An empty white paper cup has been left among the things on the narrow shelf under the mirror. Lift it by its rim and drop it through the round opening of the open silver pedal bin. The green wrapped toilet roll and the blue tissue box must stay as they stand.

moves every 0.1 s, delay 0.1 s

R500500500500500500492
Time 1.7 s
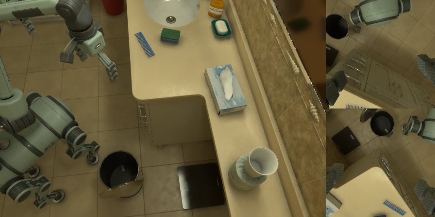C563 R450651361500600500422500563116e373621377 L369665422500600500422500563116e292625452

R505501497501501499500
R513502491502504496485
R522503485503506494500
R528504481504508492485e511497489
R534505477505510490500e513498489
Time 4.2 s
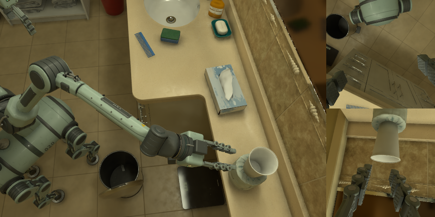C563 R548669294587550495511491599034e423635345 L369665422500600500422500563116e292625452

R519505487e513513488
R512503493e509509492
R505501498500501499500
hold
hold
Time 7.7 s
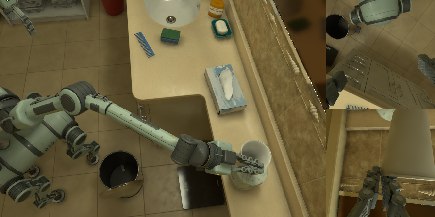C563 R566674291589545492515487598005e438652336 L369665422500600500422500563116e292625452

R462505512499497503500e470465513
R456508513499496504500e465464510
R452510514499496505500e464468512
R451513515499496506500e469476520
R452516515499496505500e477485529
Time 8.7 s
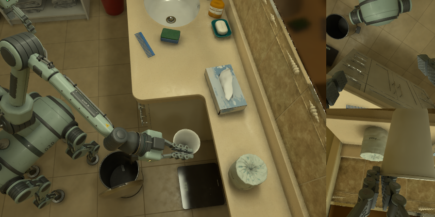C563 R516688305583555500504494600005e406625357 L369665422500600500422500563116e292625452

R458530513499495505500
R460532512499496505500
R462535511499496505500
R464537511499495504500e493496497
R466538511499495504500e497498495
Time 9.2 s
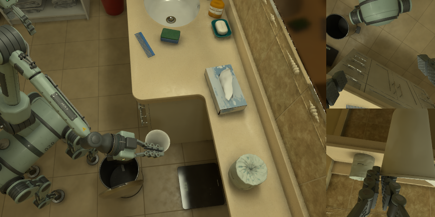C563 R494706312579562505496496600005e396621359 L369665422500600500422500563116e292625452

R467540510499496505500e503500497
R468542509499496505500
R471543509499496505500
R472544508499496505500
R474544507499496504500e527512493
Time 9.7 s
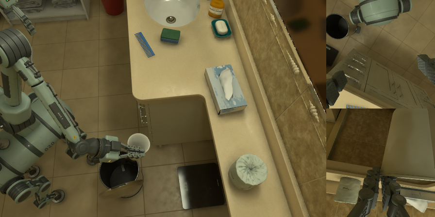C563 R476729317573568510489497599005e399621357 L369665422500600500422500563116e292625452

R475545507499496504500e532516490
R477547507499496504500e538521490
R479547507498496504500e541526488
R480548506498496504500e541530486
R480548505499496505500e541535483
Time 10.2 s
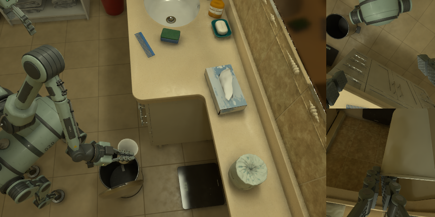C563 R463755321567573513481499598005e419632352 L369665422500600500422500563116e292625452

R482549505499496505500e539539481
R483549505499496504500e536542479
R484550505499496504500e532544477
R485549504499496504500e527545475
R486549504499495504500e522545474
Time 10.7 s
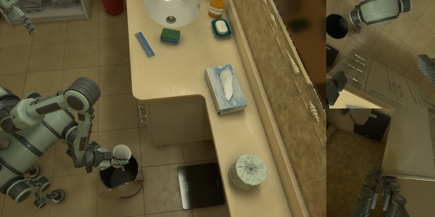C563 R454780324561578516475500597005e440655340 L369665422500600500422500563116e292625452

R487550504499495505500e516545471
R488551503498496505500
R489551503498496505500
R490550502499496504500e498539452
R490550502499497504500e485539433
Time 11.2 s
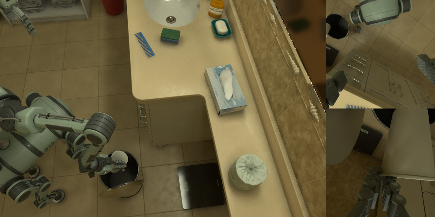C563 R447812326553583518466501594005e449681324 L369665422500600500422500563116e292625452

R492548503499498503500e475540429
R493546502500498502500e469545438
R493539502e471542454
R494532502e476534471
R496523501e485525485
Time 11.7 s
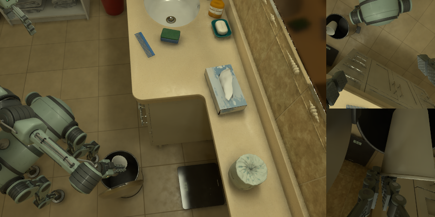C563 R443836327549585520463500593005e435705289 L369665422500600500422500563116e292625452

R497515501
R498507500
hold
hold
hold
R500500500500500500530
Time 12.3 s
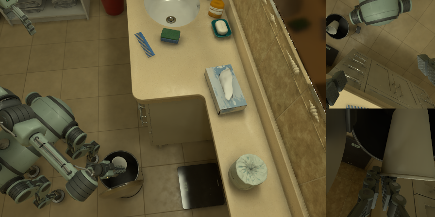C563 R442842327549585520463500593005e430713285 L369665422500600500422500563116e292625452

hold
hold
hold
hold
hold
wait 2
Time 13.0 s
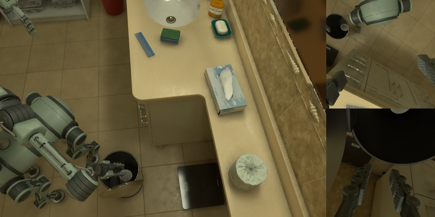C563 R442842327549585520463500593034e430713285 L369665422500600500422500563116e292625452

R501498500500500500510
R502488500
R503476499500500500518
R504465499e518462519 Le500500501
R506460499500500500518
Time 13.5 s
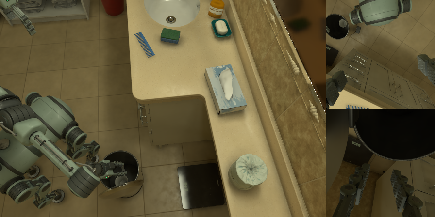C563 R443837327549585520463500593044e434707288 L369665422500600500422500563116e292625452

R506463499
R503472499
R502485500
hold
R500500500
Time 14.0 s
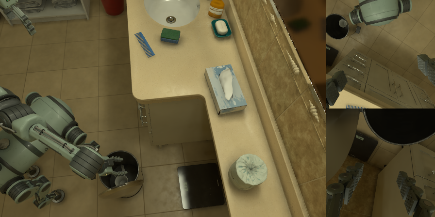C563 R445820326549585520463500593062e440688298 L369665422500600500422500563116e292625452

hold
R500500500
hold
hold
hold
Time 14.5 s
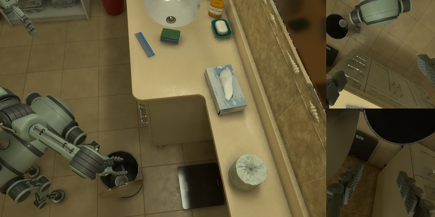C563 R445820327549585520463500593062e440688298 L369665422500600500422500563116e292625452

hold
hold
hold
hold
hold
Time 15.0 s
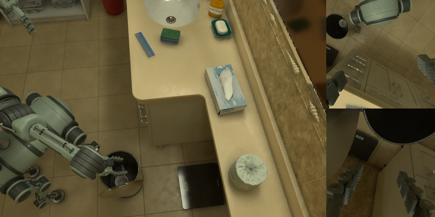C563 R445820327549585520463500593062e440688298 L369665422500600500422500563116e292625452

done
